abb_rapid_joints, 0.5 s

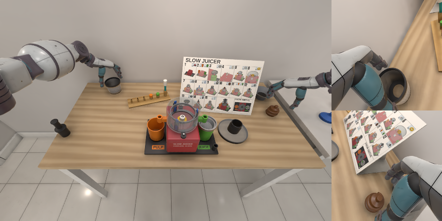R joints 71 64 -42 64 101 -65 -54, 760 -627 105, 0 2 -100, 77 64 1, 95, tips 21 0 153, 34 115 155, 9 116 155. L joints 105 36 -97 43 121 -47 -46, 971 354 89, -1 0 -100, -76 65 0, 118, tips 21 12 152, 33 -125 155, 9 -128 154. Torso joints 465. Base. Head 0 48. Camera 203 0 642, 67 0 -74, 0 -100 0
T_ROB_R: MoveAbsJ [71.0,63.6,-41.7,63.8,100.7,-65.4,-54.2], vmax, fine, tool0;
T_ROB_R: g_MoveTo 95.2;
T_ROB_R: Set_thumb [21.1,0.1,153.3];
T_ROB_R: Set_index [34.2,115.5,154.8];
T_ROB_R: Set_middle [8.9,115.9,154.7];
T_ROB_L: MoveAbsJ [105.3,35.9,-97.1,43.1,120.8,-47.1,-46.4], vmax, fine, tool0;
T_ROB_L: g_MoveTo 117.6;
T_ROB_L: Set_thumb [21.4,11.6,152.1];
T_ROB_L: Set_index [33.0,-124.6,155.3];
T_ROB_L: Set_middle [9.1,-128.2,154.4];
Set_torso [464.9];
Set_base [0.0,0.0,0.0];
Set_head [0.0,48.0];

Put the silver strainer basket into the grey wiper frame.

T_ROB_R: g_MoveTo 95.3;
T_ROB_R: Set_thumb [20.9,0.2,153.3];
T_ROB_R: Set_index [34.2,115.1,154.8];
T_ROB_R: Set_middle [8.9,116.3,154.7];
T_ROB_L: MoveAbsJ [104.7,35.7,-96.8,42.7,120.7,-46.8,-46.8], vmax, fine, tool0;
T_ROB_L: g_MoveTo 112.3;
T_ROB_L: Set_thumb [21.2,5.5,153.1];
T_ROB_L: Set_index [34.0,-126.7,154.3];
T_ROB_L: Set_middle [9.1,-126.2,154.4];
Set_head [0.0,47.9];
